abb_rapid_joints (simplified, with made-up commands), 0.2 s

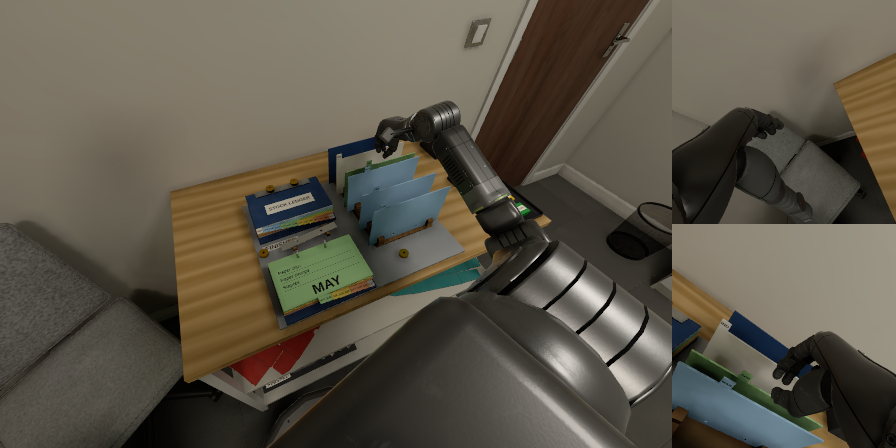R joints 9 50 17 93 44 -63 5, 485 -560 202, 23 -6 -97, 94 -24 24, 8, tips 15 35 124, 23 58 126, 6 59 126, -10 40 66, -21 39 60. L joints 86 34 -50 97 58 -106 47, 525 172 441, 0 0 -100, -100 0 0, 96, tips 15 12 123, 21 -106 124, 4 -106 125, -13 -107 122, -28 -104 102. Torso joints 375. Base. Head -38 50. Camera 53 -49 663, 50 -40 -77, -62 -79 0
T_ROB_R: MoveAbsJ [8.6,50.4,17.1,93.5,43.8,-62.9,5.5], v10, fine, tool0;
T_ROB_R: g_MoveTo 8.2;
T_ROB_R: Set_thumb [14.7,35.1,124.3];
T_ROB_R: Set_index [23.1,58.1,125.6];
T_ROB_R: Set_middle [5.9,58.6,125.8];
T_ROB_R: Set_ring [-10.0,40.1,66.1];
T_ROB_R: Set_little [-21.5,38.8,59.6];
T_ROB_L: MoveAbsJ [86.3,33.6,-50.1,97.1,57.6,-105.8,46.9], v10, fine, tool0;
T_ROB_L: g_MoveTo 96.0;
T_ROB_L: Set_thumb [15.1,12.0,123.1];
T_ROB_L: Set_index [21.1,-105.7,124.2];
T_ROB_L: Set_middle [4.0,-106.2,125.3];
T_ROB_L: Set_ring [-12.5,-106.9,121.5];
T_ROB_L: Set_little [-28.1,-104.4,102.2];
Set_torso [375.4];
Set_base [0.0,0.0,0.0];
Set_head [-38.1,50.0];

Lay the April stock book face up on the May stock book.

T_ROB_R: MoveAbsJ [8.4,50.1,17.1,93.2,43.7,-62.4,5.2], v10, fine, tool0;
T_ROB_R: g_MoveTo 8.1;
T_ROB_R: Set_thumb [14.8,35.1,124.3];
T_ROB_R: Set_index [23.2,57.3,125.5];
T_ROB_R: Set_ring [-10.0,40.3,66.0];
T_ROB_R: Set_little [-21.2,38.7,59.6];
Set_base [0.0,-0.2,0.0];
